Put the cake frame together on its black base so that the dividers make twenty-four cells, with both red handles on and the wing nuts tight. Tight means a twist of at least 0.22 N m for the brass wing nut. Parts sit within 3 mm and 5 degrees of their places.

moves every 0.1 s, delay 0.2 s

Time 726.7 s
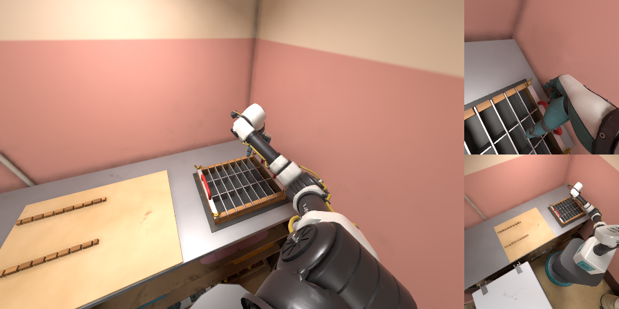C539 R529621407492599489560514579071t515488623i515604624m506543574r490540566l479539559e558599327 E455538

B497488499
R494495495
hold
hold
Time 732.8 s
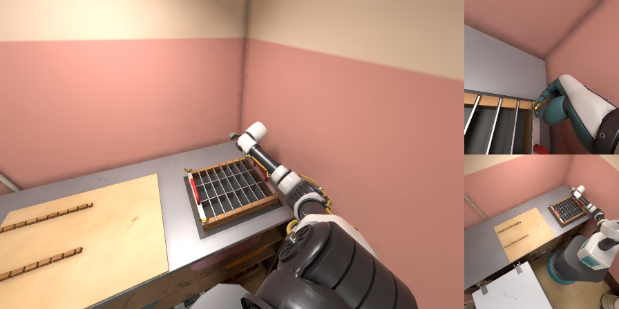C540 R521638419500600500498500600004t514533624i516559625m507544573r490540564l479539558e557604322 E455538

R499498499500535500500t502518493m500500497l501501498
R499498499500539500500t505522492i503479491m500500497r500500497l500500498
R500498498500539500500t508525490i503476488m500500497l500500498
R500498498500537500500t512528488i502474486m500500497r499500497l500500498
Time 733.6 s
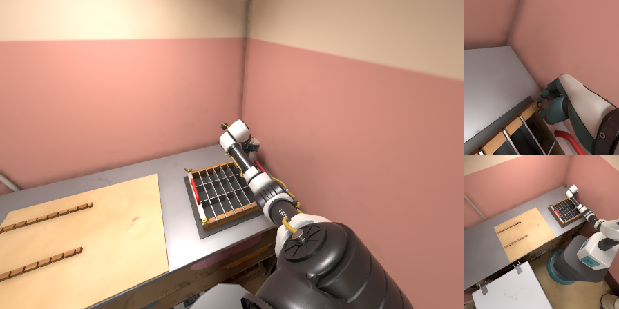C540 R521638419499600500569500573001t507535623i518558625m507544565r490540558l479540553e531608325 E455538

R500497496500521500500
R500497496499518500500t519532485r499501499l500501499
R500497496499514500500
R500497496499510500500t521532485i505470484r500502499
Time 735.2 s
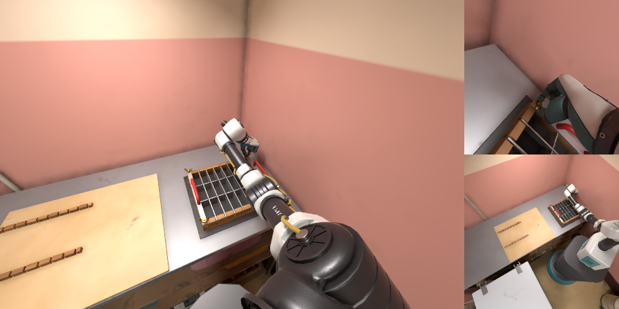C540 R521638419500600500579500562003t512535623i518560626m507545563r490543556l478542551e525606327 E455538

Rt504490500i499508499m500499506r500499502
R501498498t506493502i498507500r500498506l501498505
R501498498500500500500t506497501i498502500m500500506r500499504l501499503
R501496499t504499501m500500506r500499507l501498504
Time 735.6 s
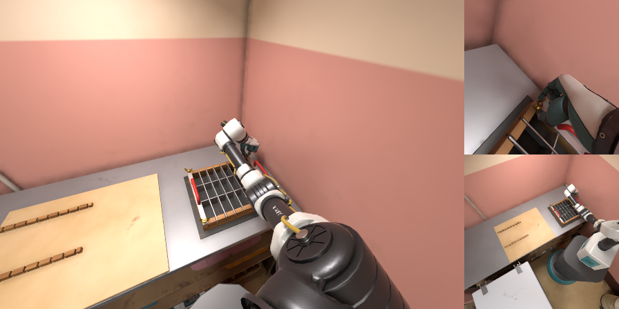C540 R521638419500600500578500562013t508528623i517567625m507544565r490542557l478541552e526606327 E455538

R501492499l500499504
R501488499r500499503
R500485498t501500500r500500502
R500481498l500500501
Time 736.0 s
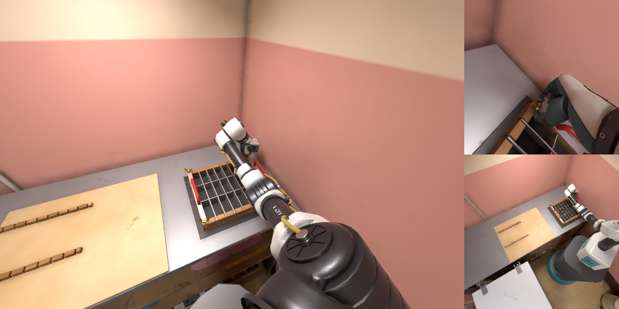C540 R521637419500600500578500562017t514525624i515569625m507543573r490540564l479539557e526606327 E455538

R500476498
R500471499m499500501
R500469499
R500473498m500500501
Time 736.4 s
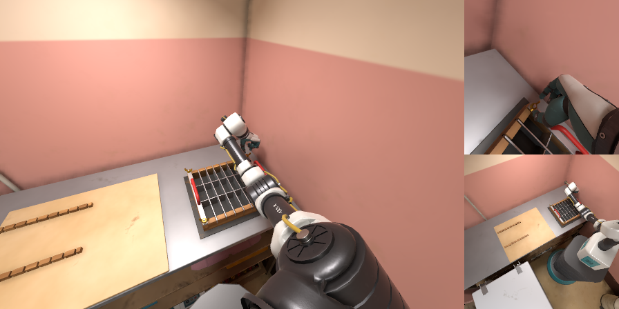C540 R521631419500600500578500562017t515524624i515569625m507544573r490540566l478539559e526604328 E455538

R500484498
hold
hold
hold
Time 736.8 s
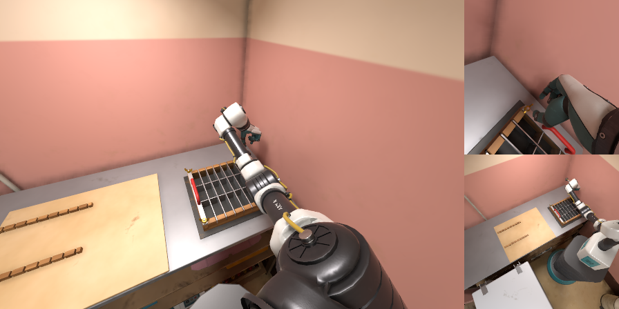C540 R521621419500600500578500562017t515525624i515569625m506543574r490540566l478539559e525601331 E455538

R493498492500492500500
R485498486500484500500
R481498483500479500500
R481497484500479500500
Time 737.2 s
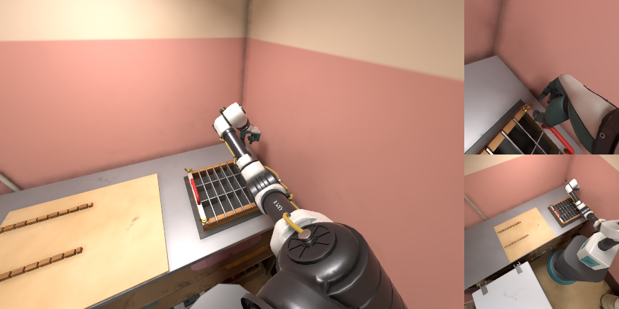C540 R519621417500600500574500568017t515525624i515569625m506543574r490540566l478539559e526602330 E455538

R481498484500480500500
R481498484500480501500
R481498484500479501500
R481498484500479500500
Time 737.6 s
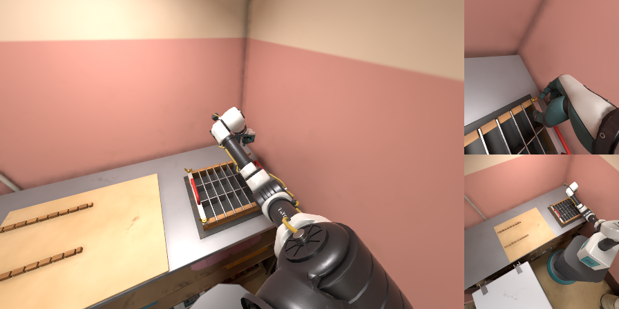C540 R511621411500600500551500586017t515525624i515569625m506543574r490540566l478539559e532608326 E455538

R481498484500480500500
R480498484500480501500
R481498485500480501500
R481498484500479500500
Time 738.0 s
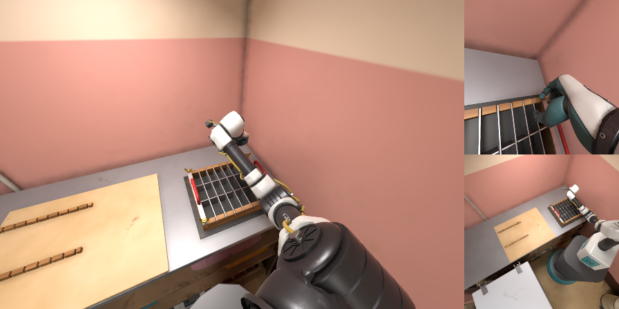C540 R504621405500600500524500597017t515525624i515569625m506543574r490540566l478539559e537611322 E455538

R481498484500479500500
R481498484500480500500
R481498484500480501500
R481498484500480501500
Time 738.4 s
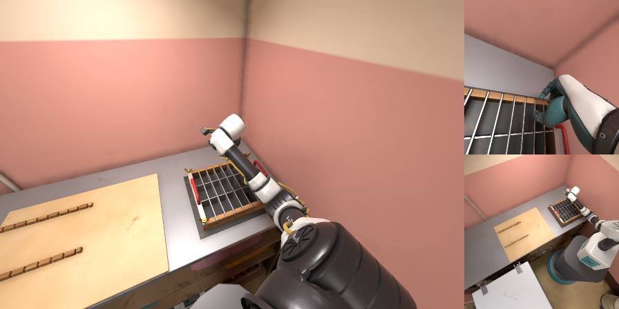C540 R496621399500600500495500600017t515525624i515569625m506543574r490540566l478539559e541612320 E455538

R481498485500480500500
R481498484500480500500
R480498484500479500500
R482498485500481500500
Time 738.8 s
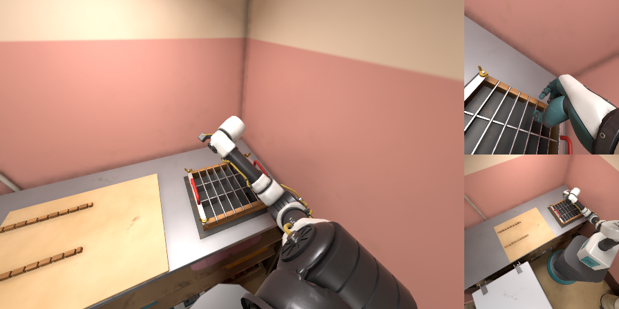C540 R487621392500600500463500593017t515525624i515569625m506543574r490540566l478539559e544613319 E455538

R488498490500488501500
hold
hold
hold
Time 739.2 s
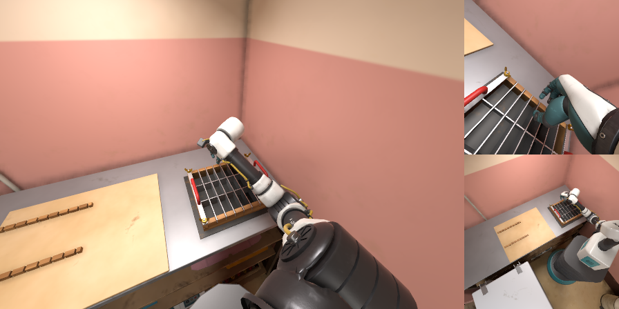C540 R482621388500600500447499585017t515525624i515569625m506543574r490540566l478539559e544614319 E455538

hold
B500500499
B496503491
B490507476
R501497497500500500500 B483512460
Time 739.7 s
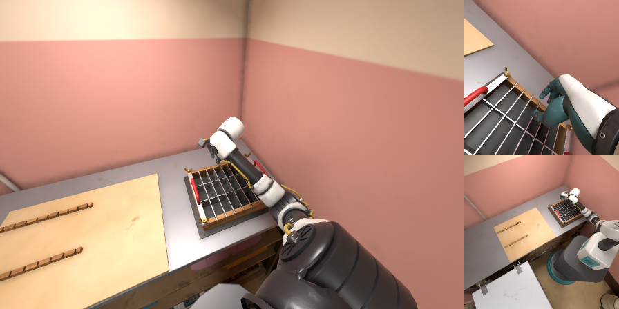C540 R482621388499600500447499585017t515525624i515569625m506543574r490540566l478539559e545613318 E455538

R502495495 B478517446
B474521437
B472523431
B473522432
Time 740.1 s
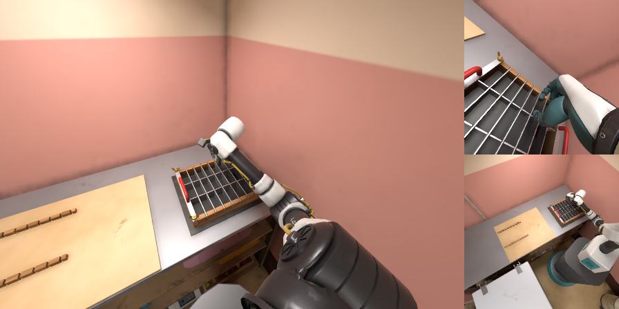C540 R483621387500600500447500585017t515525624i515569625m506543574r490540566l478539559e545613317 E455538

B475520437
B479517447
B484512460
B491507476
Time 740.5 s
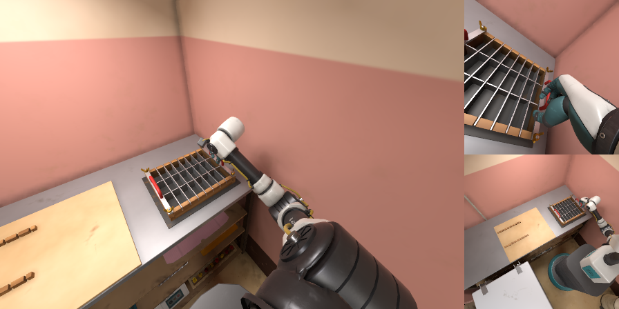C539 R482620389499600500447499585017t515525624i515569625m506543574r490540566l478539559e544613320 E455538

hold
hold
hold
hold
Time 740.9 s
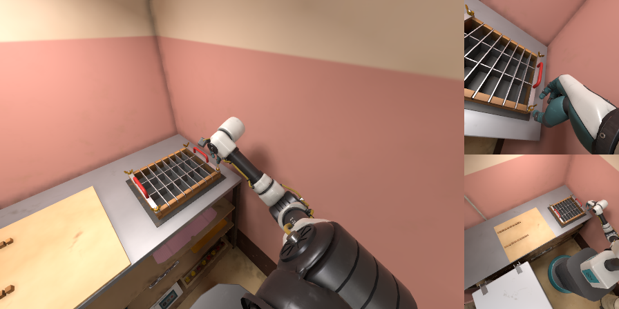C539 R482621389499600500447499585017t515525624i515569625m506543574r490540566l478539559e544613320 E455538

hold
R503504502
R505512508501499500500
R505520507
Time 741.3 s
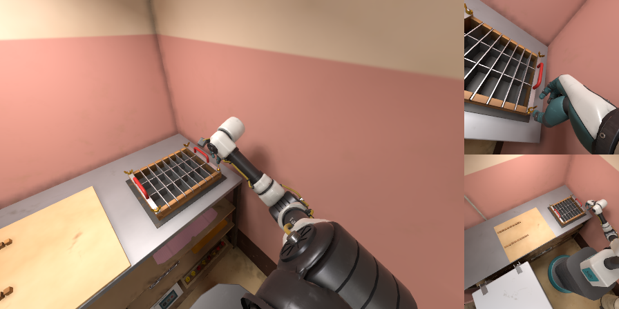C540 R482621389500600500447500585017t515525624i515569625m506543574r490540566l478539559e544613319 E455538

R502521502
R500514499
hold
R499499498
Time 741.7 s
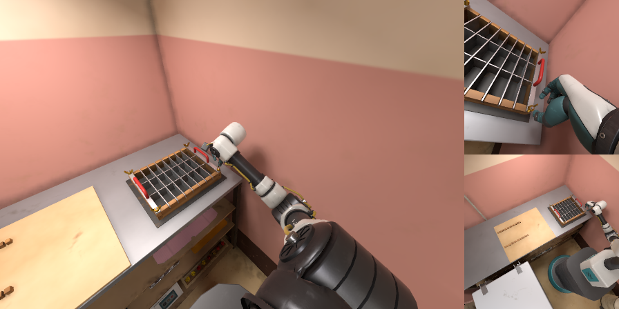C540 R484628391500600500446499584017t515525624i515569625m506543574r490540566l478539559e546614317 E455538

hold
hold
hold
hold
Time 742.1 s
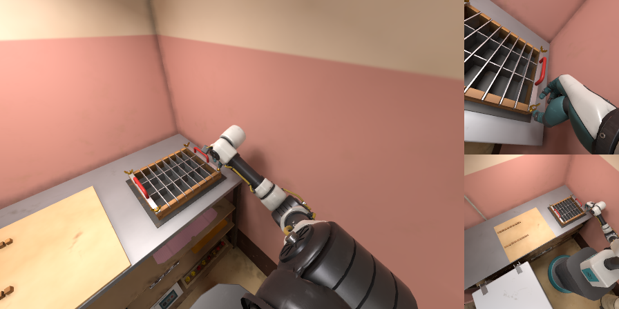C540 R484630391500600501446499584017t515525624i515569625m506543574r490540566l478539559e546615316 E455538

hold
R501504500499500499500
R502511501
R502514500
R502512499
R501510499
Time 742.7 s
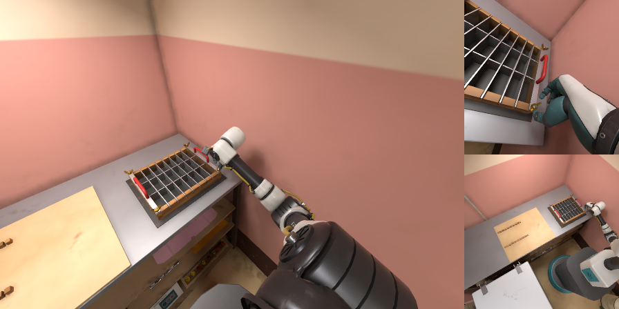C540 R484633392500600499446501584017t515525624i515569625m506543574r490540566l478539559e546615316 E455538

R500509499
hold
hold
hold
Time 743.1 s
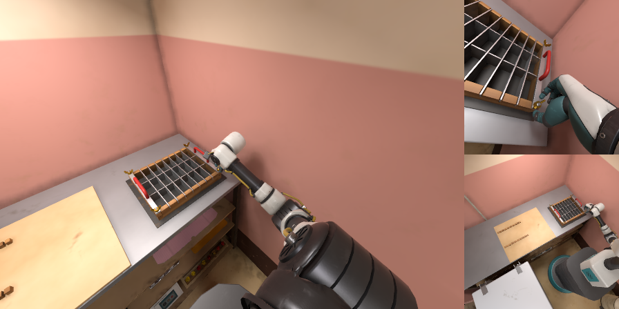C540 R485638392500600499446501584017t515525624i515569625m506543574r490540566l478539559e546617314 E455538

Rt500504500i500496500
hold
Rt500504500
Rt500504500i500496500
hold
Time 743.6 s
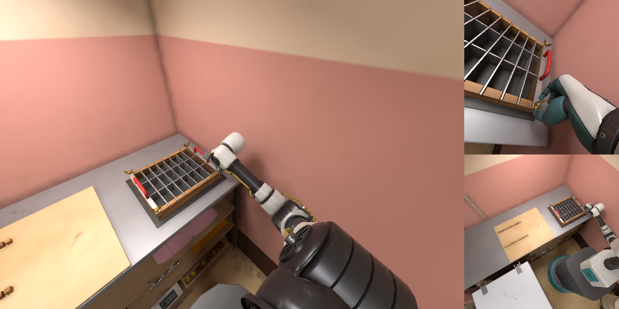C540 R485638392500600500446501584012t515528624i515566625m506543574r490540566l478539559e546617314 E455538

Rt500503500i500496500
Rt500499500i500496500
Ri500496500
Rt502512497i502490497m500500499r500500499
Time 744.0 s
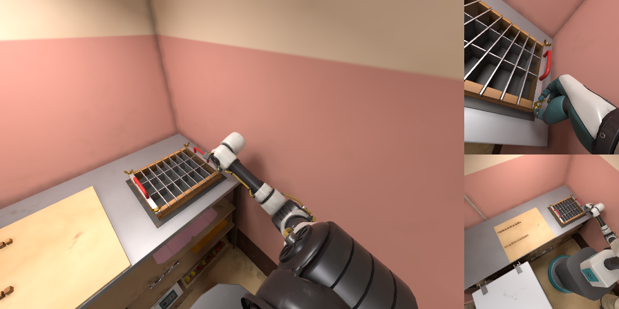C540 R485638392500600500446501584008t514530624i515562626m506543574r490540566l478539559e546617314 E455538

Rt503523493i504480492m500500497r500500497l501501497
R500499498500508500500t502515495i502486494
R499499498500523500500t502515496i502486495m500500497r500500497
R499498499500534500500t502514496m500500497r500500497l501501498
R499498499501537499500t505518494i502483493m500500497l500500498
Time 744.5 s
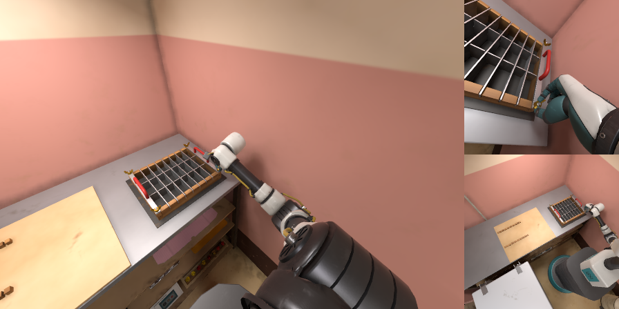C540 R485638392500600500449501586003t515533624i517559625m507544572r490541564l479539557e545618313 E455538

R500499499501536499500t508521492i502480491m500500497r500500497l500500498
R501498499500535499500t511525491i503477490m500500497l500500498
R502498498500533499500t514528488i505475488m500500497r500500497l500501498
R501498498500530499500t515531486i506472486m500500497l500501498
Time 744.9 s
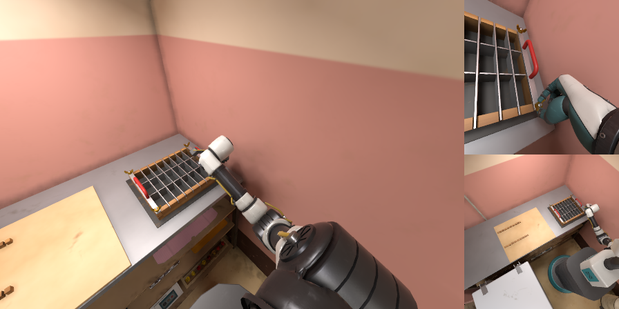C540 R485638392500600500495500600003t508534623i516558625m507544568r490540561l479540554e530624309 E455538

R501498498500527499500t516532485i505471484m500500497r499501498l500501498
R501498498500524499500i505470484m500501498
R501498498500520499500t517532485m500501498r500501499l500501499
R501498498500517499500
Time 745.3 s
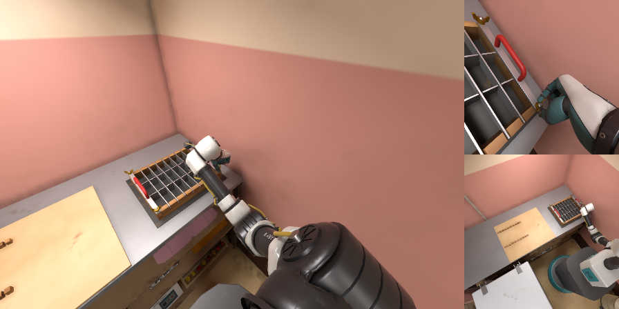C540 R485638392500600500536500593001t507535623i517558625m507544565r490541558l478541552e517623308 E455538

R501498498500513499500t520532485r500501499
R501498498499509499500
R501498497499506500500t522532485r499501499
hold
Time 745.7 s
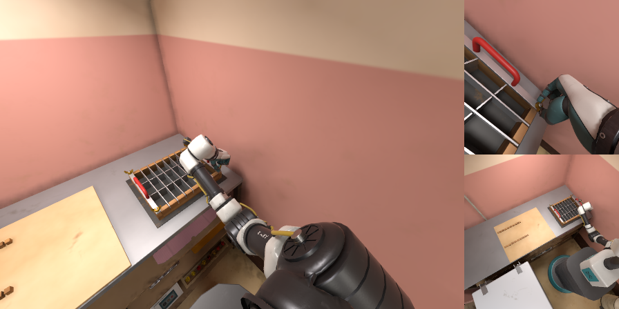C540 R485638392500600501557499582000t505536622i518558625m507545563r490542557l478542551e510622308 E455538

Rt523533484
R501498498
hold
R501498498498498499500
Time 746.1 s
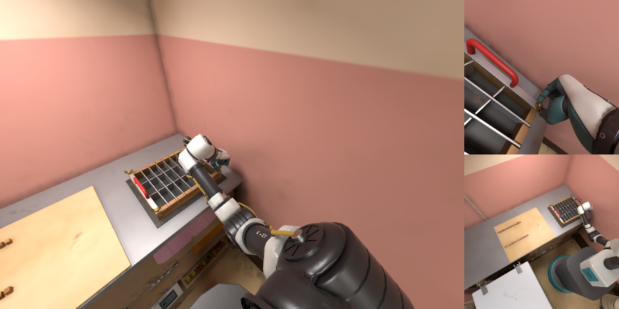C540 R485638392499600501560499580000t505536622i518558625m507545563r490543556l478542551e510621308 E455538

R501498498498481499500
R501498498499466499500t516526490i503475489
R501498498499472500500t505509497i501491497
Rt495500499i501501500
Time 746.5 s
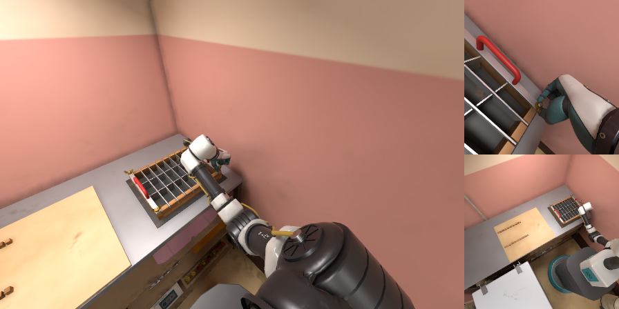C540 R485638392500600500545500589002t509535623i517558625m507545563r490543556l478542551e512622308 E455538

Rt494498499i501502500
Rt495496499i500504499
R499498499501500500500t503490501i499508500m500499505r500500503l500498504
Rt506492502i498509500m500499506r500499504l500499503
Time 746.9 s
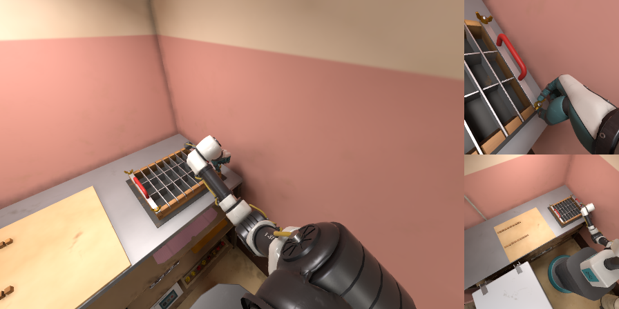C540 R485638392500600499529501596005t506534622i518562625m507545563r490543556l478542551e518624308 E455538

Rt507495501i498504500m500500506r500498507l501498505
Rt505499501m500500506r500499504l501500503
R500494499m500500505r500501503l500500503
R500489499m500499503r500500502l500500502
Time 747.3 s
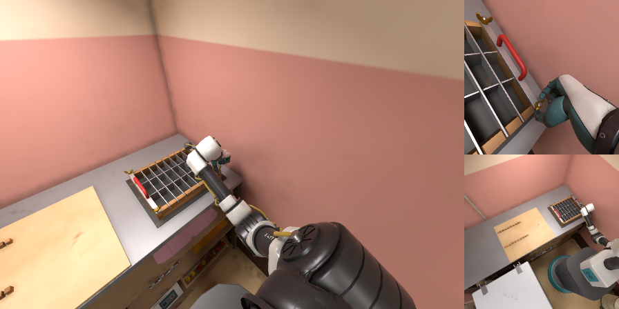C540 R485638392500600500529500596017t512525624i515569625m507544569r490541562l478540556e518624308 E455538

R500485499t501500500m499500502r500500502
R500483499l501500501
R500478498r500499501l501500501
R500473498r500499501
